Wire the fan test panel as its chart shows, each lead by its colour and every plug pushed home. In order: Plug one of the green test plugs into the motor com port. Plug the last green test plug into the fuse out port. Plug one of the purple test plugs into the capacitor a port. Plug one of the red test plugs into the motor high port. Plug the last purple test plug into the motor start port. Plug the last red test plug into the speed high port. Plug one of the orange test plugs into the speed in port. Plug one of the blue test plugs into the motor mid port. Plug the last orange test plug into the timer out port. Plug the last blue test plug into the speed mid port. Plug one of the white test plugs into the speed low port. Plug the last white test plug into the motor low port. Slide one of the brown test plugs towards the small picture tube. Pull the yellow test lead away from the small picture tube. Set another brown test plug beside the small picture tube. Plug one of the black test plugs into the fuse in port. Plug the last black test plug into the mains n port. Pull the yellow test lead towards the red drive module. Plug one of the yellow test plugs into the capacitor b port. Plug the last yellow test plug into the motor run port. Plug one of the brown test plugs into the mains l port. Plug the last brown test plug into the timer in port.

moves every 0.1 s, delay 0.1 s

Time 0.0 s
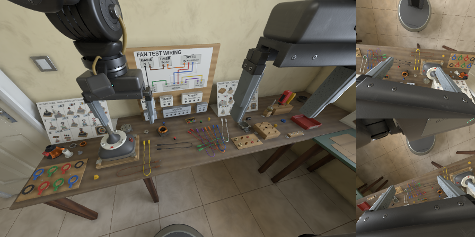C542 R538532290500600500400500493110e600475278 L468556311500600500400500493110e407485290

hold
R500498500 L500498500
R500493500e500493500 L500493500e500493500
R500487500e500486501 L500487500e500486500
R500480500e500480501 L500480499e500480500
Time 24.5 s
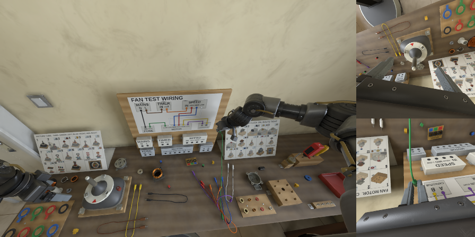C542 R564638380487589544403496478011e623560317 L383632293509598518409500542110e340555235

R502472502505512500500
R501473502505511500500e495483504
R501475501505509500500 Le500500499
R501478501504507500500
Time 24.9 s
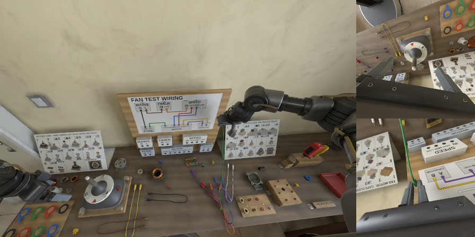C542 R565628380494586551400497493011e622554318 L383632293509598518409500542110e340555235

R501485500503505500500
R500488501502504500500
R500494500
R500497500
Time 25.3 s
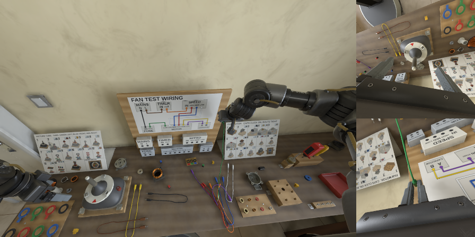C542 R565619381500583556400497503011e620550319 L383632293509598518409500542110e340555235

hold
hold
hold
R504497500
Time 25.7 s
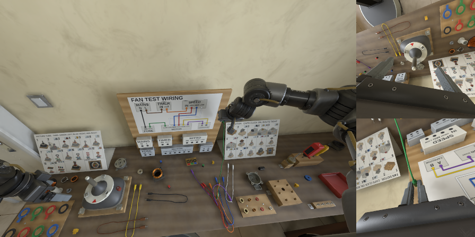C542 R565619381500583556400497504011e620550319 L383632293509598518409500542110e340555235

R509494500501500501500
R515489499
R521485497501500501500
R524481496502499501500e521490481
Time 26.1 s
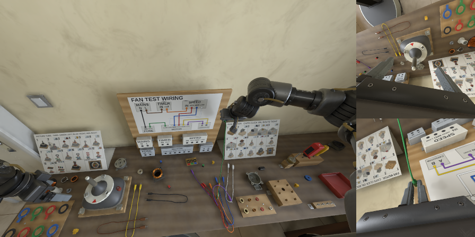C542 R569616381499582557400497504011e623549316 L384632293509598518409501542110e340555235

R525479494502499501500
R523478492502499500500
R521476491502500500500
R521476490502500499500
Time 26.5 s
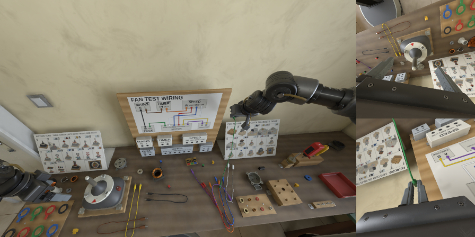C542 R578608378498581559400495502011e632545308 L383632293509598518409500542110e340555235

R520476488
R518475487501500499500e514484480
R516474485501500499500e512480480
R514474484e510478480
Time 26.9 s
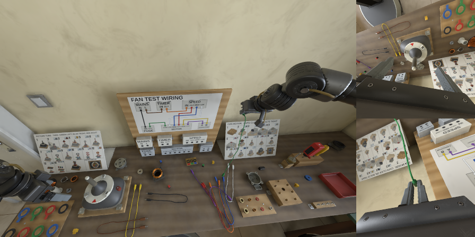C542 R586598374498579561400496502011e638541300 L383632293509598518409501542110e340555235

R513474482500500499500e507475480
R511473481499501498500e506474481
R510472479e503473481
R508472479498502499500e502473481
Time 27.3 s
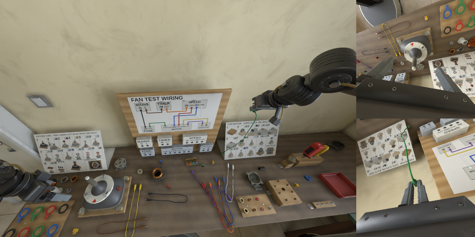C542 R591587367500579561400498502011e642532292 L383632293509598518409500542110e340555235

R506472478497502500500e500472481
R504475479496502500500e498473484
R502478481496502500500e497476486
R500484486497502500500e497482490
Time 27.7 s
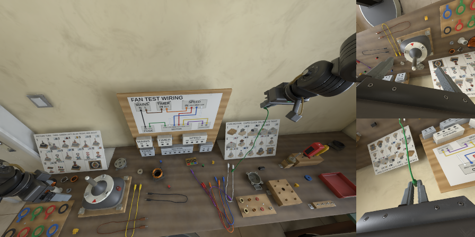C542 R594577359501581559400498504011e642521284 L383632293509598518409500542110e340555235

R500490490498501500500e497487492
R500494495e498490494
R500497498499500500500e498493497
R500499499e498496499
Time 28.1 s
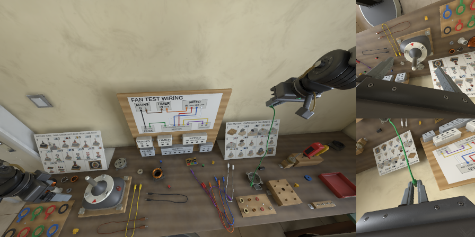C542 R594571353502583556400499507011e642515280 L383632293509598518409500542110e340555235

hold
hold
hold
hold
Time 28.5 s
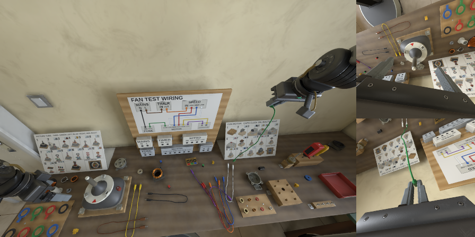C542 R594571353502583555400499507011e641514280 L383632293509598518409500542110e340555235

hold
hold
hold
hold
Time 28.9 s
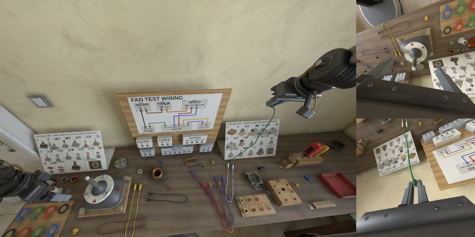C542 R594571353502583556400499507011e641514280 L383632293509598518409500542110e340555235

hold
hold
hold
hold
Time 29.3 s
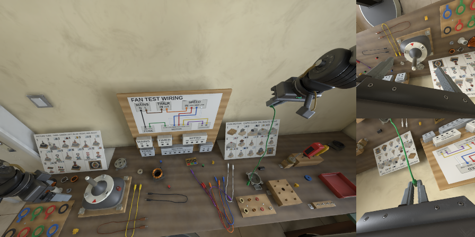C542 R594571353502583556400499507011e641514280 L383632293509598518409500542110e340555235

hold
hold
hold
hold
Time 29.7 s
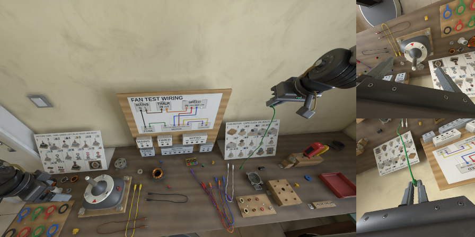C542 R594571353502583555400499507011e641514280 L383632293509598518409500542110e340555235

hold
hold
hold
hold
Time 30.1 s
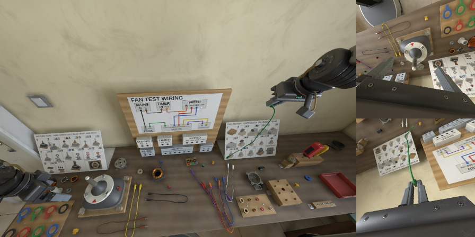C542 R594571353502583556400499507011e641514280 L383632293509598518409500542110e340555235

hold
hold
hold
hold
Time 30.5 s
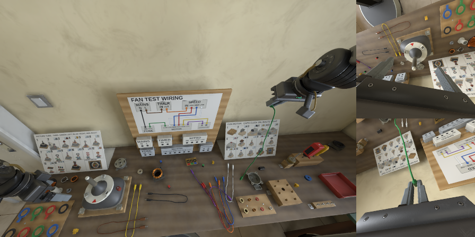C542 R594571353502583556400499507011e641514280 L383632293509598518409500542110e340555235

hold
hold
hold
hold
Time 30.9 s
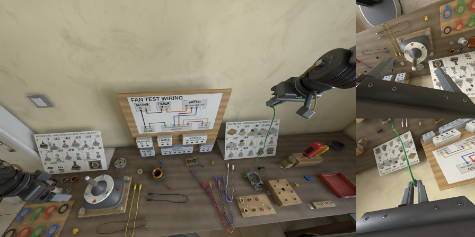C542 R594571353502583556400499507011e641514280 L383632293509598518409500542110e340555235

hold
hold
hold
hold
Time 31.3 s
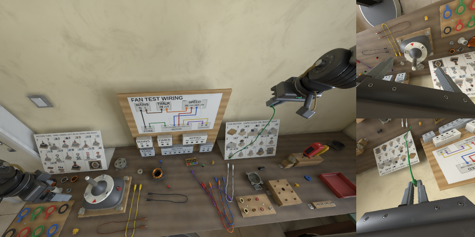C542 R594571353502583556400499507011e641514280 L383632293509598518409500542110e340555235

hold
hold
hold
hold
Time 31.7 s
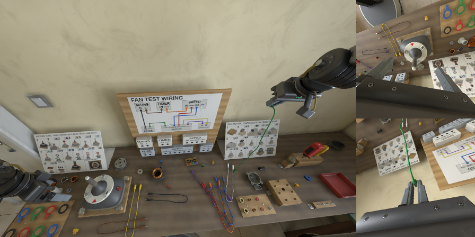C542 R594571353502583556400499507011e641514280 L383632293509598518409500542110e340555235

hold
hold
hold
hold
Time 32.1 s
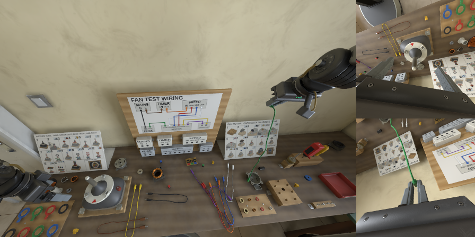C542 R594571353502583556400499507011e641514280 L383632293509598518409500542110e340555235

hold
hold
hold
hold
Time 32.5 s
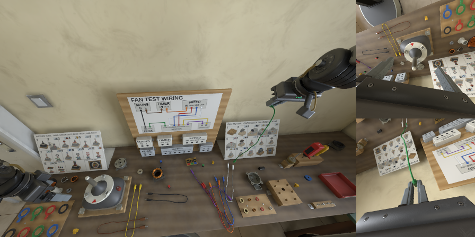C542 R594571353502583556400499507011e641514280 L383632293509598518409500542110e340555235

hold
hold
hold
hold
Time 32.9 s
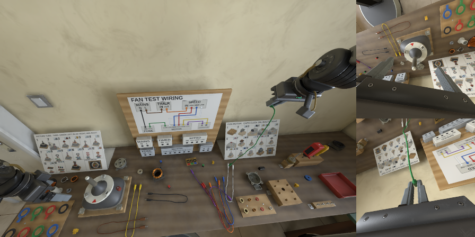C542 R594571353502583556400499507011e641514280 L383632293509598518409500542110e340555235

hold
hold
hold
hold
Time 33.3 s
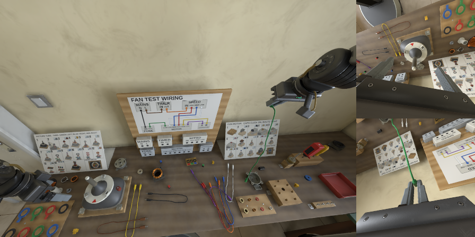C542 R594571353502583556400499507011e641514280 L383632293509598518409500542110e340555235

hold
hold
hold
hold
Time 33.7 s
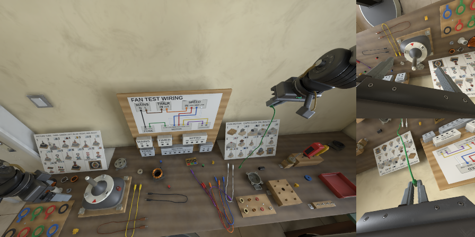C542 R594571353502583556400499507011e641514280 L383632293509598518409500542110e340555235

hold
hold
hold
hold
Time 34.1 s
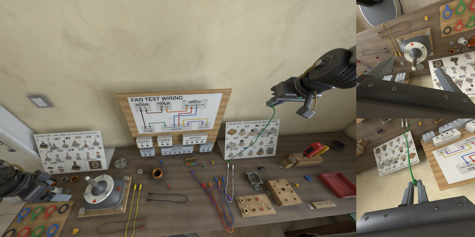C542 R594571353502583556400499507011e641514280 L383632293509598518409500542110e340555235

hold
hold
hold
hold
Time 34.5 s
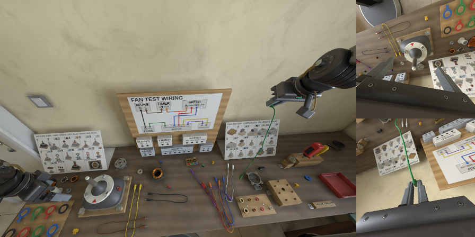C542 R594571353502583556400499507011e641514280 L383632293509598518409500542110e340555235

hold
hold
hold
hold
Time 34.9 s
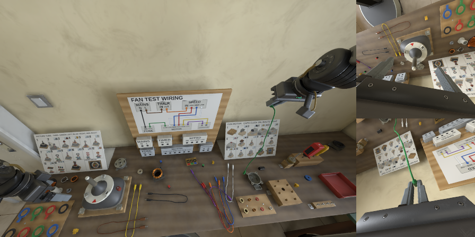C542 R594571353502583556400499507011e641514280 L383632293509598518409500542110e340555235

hold
hold
hold
hold
